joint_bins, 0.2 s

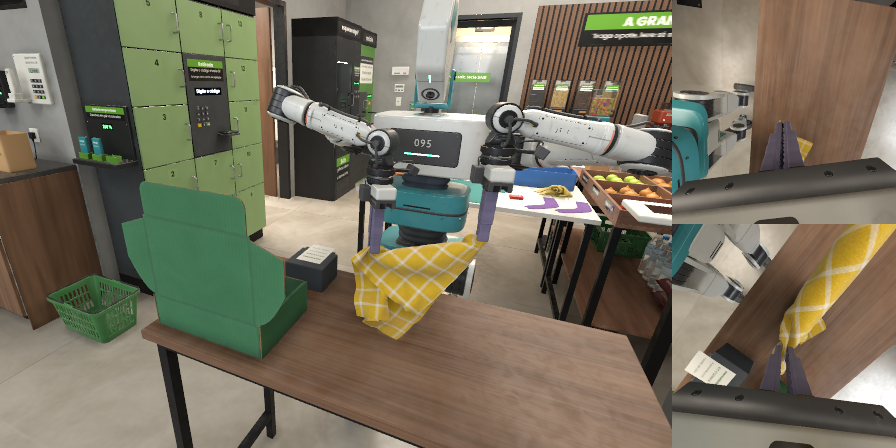R joints 113 21 -106 110 105 -76 141, 393 -46 174, 6 -1 -100, 83 55 5, 9. L joints 104 53 -83 126 107 -100 1, 348 197 238, 2 0 -100, 96 29 2, 2. Torso joints 404. Base. Camera 1186 205 558, -85 -38 -36, -42 91 2

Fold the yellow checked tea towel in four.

125 132 126 140 126 132 137 10 125 130 127 140 128 132 139 5 128 128 128 128
